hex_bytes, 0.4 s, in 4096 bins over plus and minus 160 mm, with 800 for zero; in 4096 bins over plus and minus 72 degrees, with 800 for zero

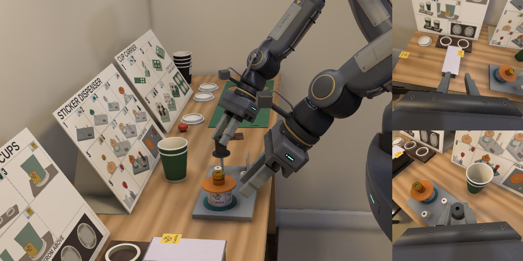R 25 527 1190, -56 77 -32, -49 0 87, 27. L 60 447 797, -67 74 6, 9 0 100, 34. Base. Camera 1444, -3 39 92, 100 7 0

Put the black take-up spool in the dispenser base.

74A7FA8D4800800800FFF7FD7FD7FB800800800B19800800800
